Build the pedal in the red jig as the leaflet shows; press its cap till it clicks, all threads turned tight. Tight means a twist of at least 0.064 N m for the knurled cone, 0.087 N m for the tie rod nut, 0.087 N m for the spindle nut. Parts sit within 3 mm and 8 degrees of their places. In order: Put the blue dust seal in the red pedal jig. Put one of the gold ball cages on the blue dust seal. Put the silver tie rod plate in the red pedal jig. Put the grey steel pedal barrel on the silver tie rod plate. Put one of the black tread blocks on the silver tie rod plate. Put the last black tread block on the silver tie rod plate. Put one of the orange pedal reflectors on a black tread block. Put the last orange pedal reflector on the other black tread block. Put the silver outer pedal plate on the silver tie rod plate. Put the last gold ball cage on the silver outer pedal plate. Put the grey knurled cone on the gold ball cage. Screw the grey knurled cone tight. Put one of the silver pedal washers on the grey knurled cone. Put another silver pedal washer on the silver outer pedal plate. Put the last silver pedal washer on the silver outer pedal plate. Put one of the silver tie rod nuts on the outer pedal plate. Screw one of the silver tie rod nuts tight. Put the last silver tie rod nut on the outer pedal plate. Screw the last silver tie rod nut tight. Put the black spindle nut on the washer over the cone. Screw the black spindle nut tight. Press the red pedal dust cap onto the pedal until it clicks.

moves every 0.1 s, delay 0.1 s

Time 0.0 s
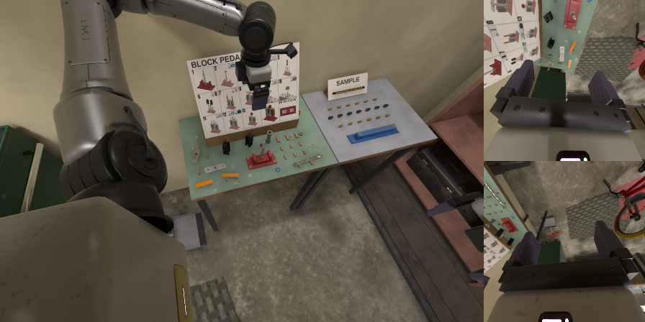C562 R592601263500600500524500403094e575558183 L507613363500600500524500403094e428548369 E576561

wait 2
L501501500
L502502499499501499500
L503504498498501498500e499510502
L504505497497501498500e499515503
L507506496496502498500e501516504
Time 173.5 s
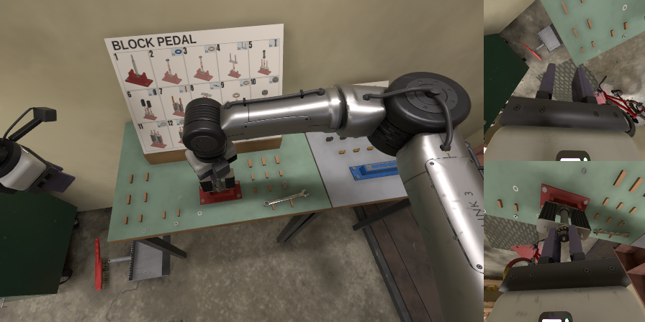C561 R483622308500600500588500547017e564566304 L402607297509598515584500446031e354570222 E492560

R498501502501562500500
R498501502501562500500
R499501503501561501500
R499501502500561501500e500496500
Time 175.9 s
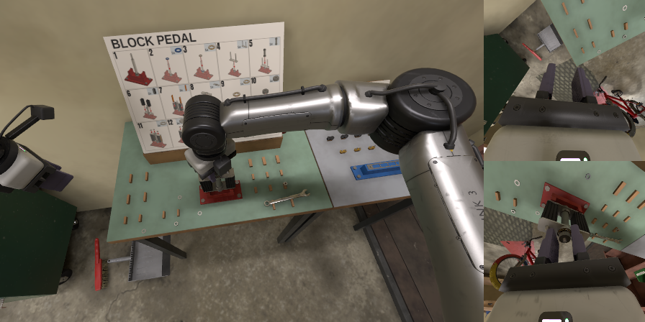C561 R483621308499600500567500574024e564564304 L402606298509598515584500446031e355569222 E492560

R500500500500442499500e500500500
R500500500500441499500
R499500500500441500500
R500501500500441500500
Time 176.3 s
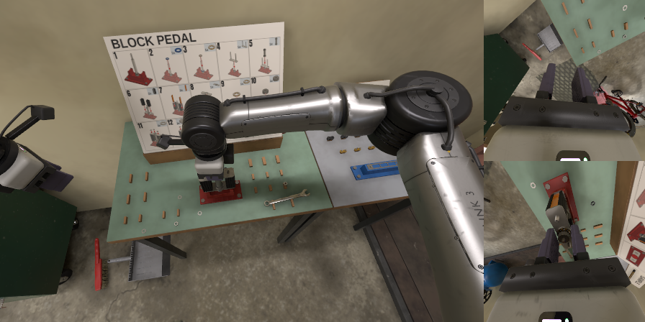C561 R483621308500600500490500599024e564565304 L402606298509598515584500446031e355569222 E492560

R500500500500442500500e500500500
R500500500500442500500
R500500500500441500500
R500500500500441500500e500501500
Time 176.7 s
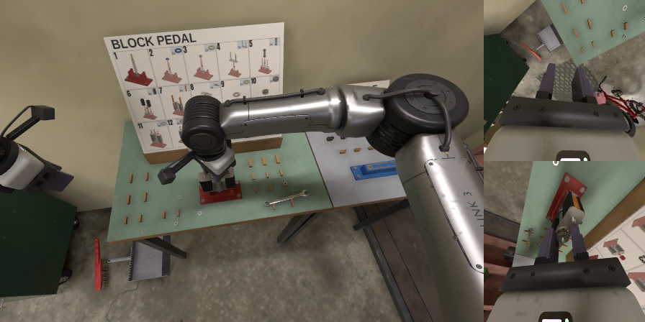C561 R482621308500600500419500558024e564567304 L402606298509598515584500446031e355569222 E492560

R500500500500441500500
R500501499500441500500
R500501499500441500500e499500500
R500500500501442500500
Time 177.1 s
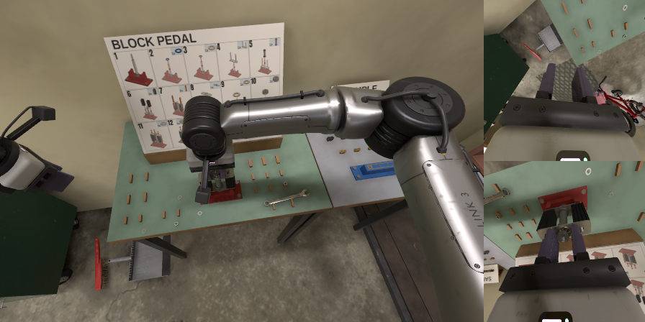C561 R483621308500600500403500478024e564568304 L402606297509598515584500446031e355570222 E492560

R500499500501442500500
R500500500500445500490
R500500500499465500500
R500501500500486500500
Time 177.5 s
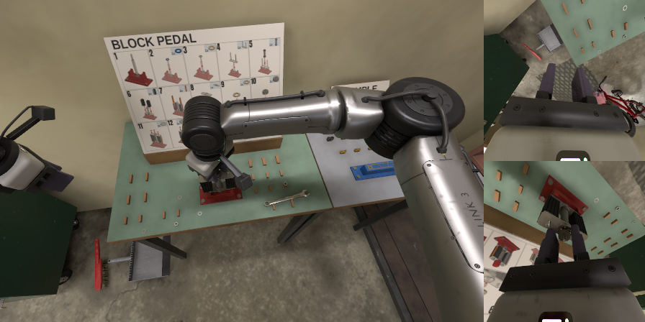C561 R483621308500600500448500415024e564568304 L402606298509598515584500446031e355570222 E492560

R500500500
R500500500500500500500
hold
hold
hold
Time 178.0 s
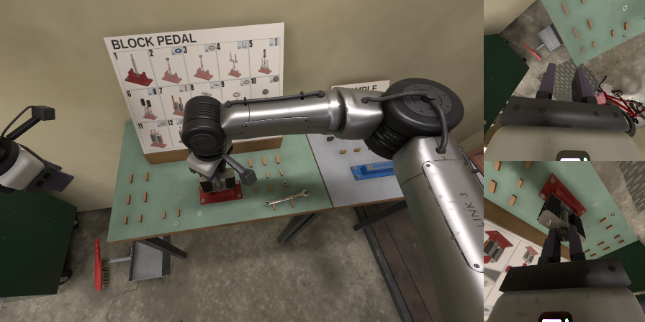C561 R482621308500600500452500412017e564569304 L402606298509598515584500446031e355570222 E492560

R500500500500524500500e499498500
R500500500500547500500
R500500500500558500500e499498500
R500500500500558500500
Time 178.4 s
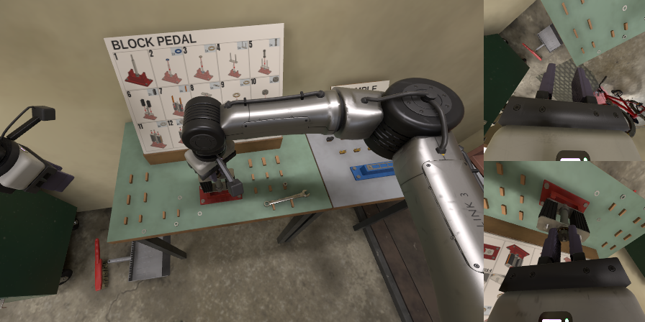C561 R483621308500600500420500440017e564568304 L402606298509598515584500446031e355570222 E492560

R500500499500558500500e499497500
R499500499500559500500
R499500499500559500500e498498500
R498500499500559501500
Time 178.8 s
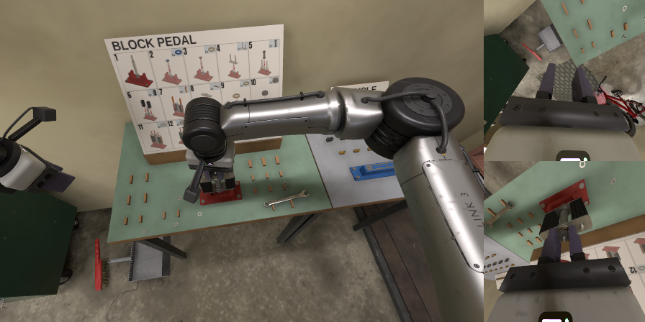C561 R483622308500600500402500520017e564568304 L402607298509598515584500446031e355570222 E492560

R498500499500558501500e500498500
R498500499500558501500
R497501500500559500500e498497500
R497501500500559501500
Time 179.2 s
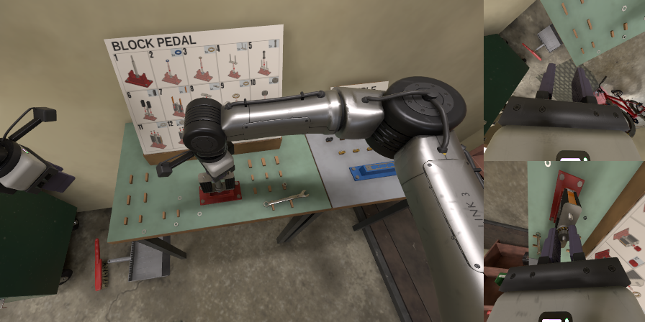C561 R483622308500600500450500587017e564568304 L402607298509598515584500446031e354570222 E492560

R497501500500559501500e498498500
R497501501500558501500
R497501501500558501500e499497499
R497501501500559501500
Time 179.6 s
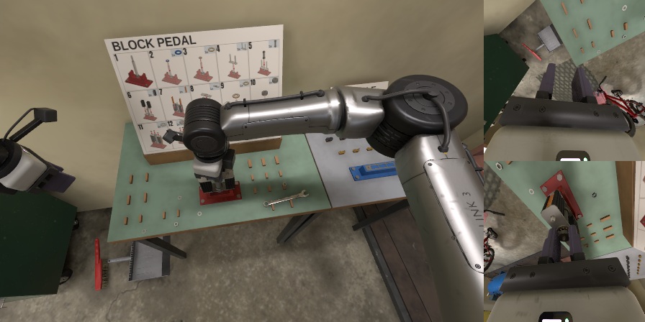C561 R483622308501600500531500595017e564567304 L402607297509598515584500446031e354570222 E492560

R497500502501559501500
R497500502501559500500
R498500502500559500500e500495500
R498500502500559501500
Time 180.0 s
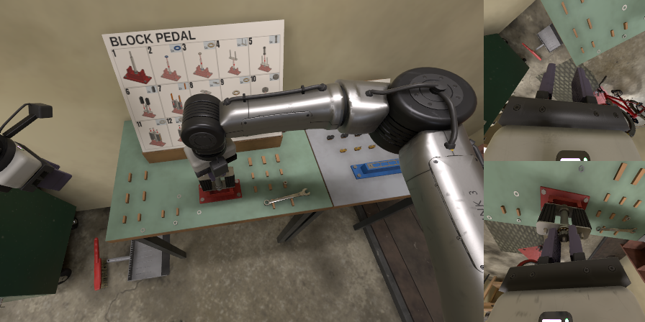C561 R483620308501600500592499539017e563564304 L402605297509598515584500446031e355569222 E492560

R498500502501559501500
R498500502501559500500
R499500502501558500500e499497500
R499500502501558501500
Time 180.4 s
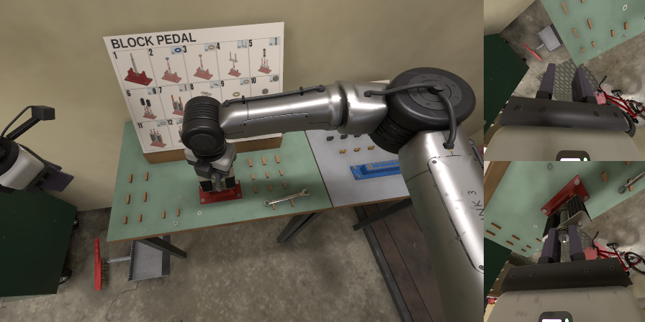C561 R483621308501600500590499457017e563564304 L402606297509598515584500446031e355569222 E492560

R499500502500559501500e500493499
R499500502500555500510
R499500502501535500507
R500500502501514500500
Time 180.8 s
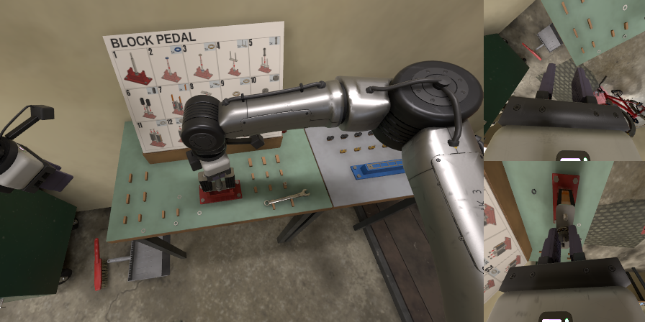C561 R483621308500600500533500405017e563561304 L402606297509598515584500446031e355569222 E492560

hold
R500500501
hold
R500500499500496500500
